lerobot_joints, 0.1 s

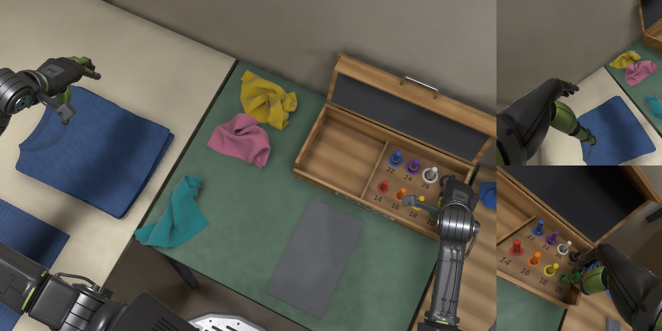R joints 57 41 -40 74 47 -70 16, 641 -338 947, 1 0 -100, 100 1 1, 4, tips 15 36 124, 24 54 125, 6 56 125, -10 43 56, -22 42 51. L joints 3 109 24 97 104 -77 15, 421 449 1226, 0 0 -100, -100 -1 0, 96, tips 15 12 123, 21 -106 124, 4 -106 125, -13 -107 122, -28 -104 102. Torso joints 432. Base. Camera 84 -174 2371, 29 19 -94, 45 -89 -4
{"right_j1.pos": 57.0, "right_j2.pos": 41.2, "right_j3.pos": -39.6, "right_j4.pos": 73.5, "right_j5.pos": 47.4, "right_j6.pos": -70.3, "right_j7.pos": 16.5, "right_grip.pos": 4, "right_thumb_x.pos": 15.1, "right_thumb_y.pos": 35.9, "right_thumb_z.pos": 123.8, "right_index_x.pos": 23.9, "right_index_y.pos": 53.8, "right_index_z.pos": 125.0, "right_middle_x.pos": 6.2, "right_middle_y.pos": 55.7, "right_middle_z.pos": 125.3, "right_ring_x.pos": -10.5, "right_ring_y.pos": 42.8, "right_ring_z.pos": 56.3, "right_little_x.pos": -22.1, "right_little_y.pos": 42.0, "right_little_z.pos": 51.2, "left_j1.pos": 3.3, "left_j2.pos": 108.7, "left_j3.pos": 23.6, "left_j4.pos": 97.3, "left_j5.pos": 104.0, "left_j6.pos": -77.1, "left_j7.pos": 15.2, "left_grip.pos": 100, "left_thumb_x.pos": 15.0, "left_thumb_y.pos": 12.0, "left_thumb_z.pos": 123.1, "left_index_x.pos": 21.1, "left_index_y.pos": -105.6, "left_index_z.pos": 124.2, "left_middle_x.pos": 4.0, "left_middle_y.pos": -106.2, "left_middle_z.pos": 125.3, "left_ring_x.pos": -12.6, "left_ring_y.pos": -106.9, "left_ring_z.pos": 121.5, "left_little_x.pos": -28.2, "left_little_y.pos": -104.4, "left_little_z.pos": 102.2, "t1.pos": 432.4, "forward.pos": 0.0, "left.pos": 0.0, "turn_left.pos": 0.0}

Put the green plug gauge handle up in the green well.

{"right_j1.pos": 57.2, "right_j2.pos": 40.9, "right_j3.pos": -39.6, "right_j4.pos": 73.0, "right_j5.pos": 47.3, "right_j6.pos": -70.1, "right_j7.pos": 16.3, "right_grip.pos": 0, "right_thumb_x.pos": 16.0, "right_thumb_y.pos": 47.3, "right_thumb_z.pos": 119.8, "right_index_x.pos": 22.5, "right_index_y.pos": 48.8, "right_index_z.pos": 123.1, "right_middle_x.pos": 5.8, "right_middle_y.pos": 48.3, "right_middle_z.pos": 121.7, "right_ring_x.pos": -9.8, "right_ring_y.pos": 42.7, "right_ring_z.pos": 56.9, "right_little_x.pos": -21.7, "right_little_y.pos": 42.2, "right_little_z.pos": 51.2, "left_j1.pos": 3.4, "left_j2.pos": 108.6, "left_j3.pos": 23.6, "left_j4.pos": 97.3, "left_j5.pos": 104.0, "left_j6.pos": -77.1, "left_j7.pos": 15.2, "left_grip.pos": 100, "left_thumb_x.pos": 15.0, "left_thumb_y.pos": 12.0, "left_thumb_z.pos": 123.1, "left_index_x.pos": 21.1, "left_index_y.pos": -105.6, "left_index_z.pos": 124.2, "left_middle_x.pos": 4.0, "left_middle_y.pos": -106.2, "left_middle_z.pos": 125.3, "left_ring_x.pos": -12.6, "left_ring_y.pos": -106.9, "left_ring_z.pos": 121.5, "left_little_x.pos": -28.2, "left_little_y.pos": -104.4, "left_little_z.pos": 102.2, "t1.pos": 432.4, "forward.pos": 0.0, "left.pos": 0.0, "turn_left.pos": 0.0}
